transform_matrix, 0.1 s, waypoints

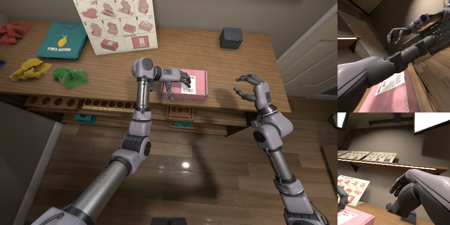R 532 -304 1050, 71 54 -46, 58 -7 81, 24, tips 15 27 124, 22 67 126, 5 66 125, -13 67 121, -32 67 110. L 579 -56 949, -3 -41 -91, -12 91 -41, 56, tips 122 -26 45, 25 -98 125, 5 -97 125, -15 -98 122, -38 -96 106. Base. Head 0 69. Camera 216 0 1526, 36 0 -93, 0 -100 0
right matrix: -0.402 0.582 0.706 0.532 0.839 -0.073 0.538 -0.304 0.365 0.810 -0.459 1.050; gripper: 0.024; thumb: 0.015 0.027 0.124; index: 0.022 0.067 0.126; middle: 0.005 0.066 0.125; ring: -0.013 0.067 0.121; little: -0.032 0.067 0.110
left matrix: -0.992 -0.124 -0.028 0.579 -0.102 0.905 -0.413 -0.056 0.077 -0.407 -0.910 0.949; gripper: 0.056; thumb: 0.122 -0.026 0.045; index: 0.025 -0.098 0.125; middle: 0.005 -0.097 0.125; ring: -0.015 -0.098 0.122; little: -0.038 -0.096 0.106
base: 0.000 0.000 0.000
head: 0.001 1.199

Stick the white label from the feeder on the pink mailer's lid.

right matrix: -0.404 0.582 0.706 0.533 0.839 -0.073 0.540 -0.303 0.366 0.810 -0.458 1.050; gripper: 0.025; thumb: 0.015 0.027 0.125; index: 0.022 0.067 0.125
left matrix: -0.992 -0.116 -0.041 0.570 -0.089 0.904 -0.418 -0.055 0.085 -0.411 -0.907 0.918; ring: -0.016 -0.098 0.122
head: -0.008 1.196
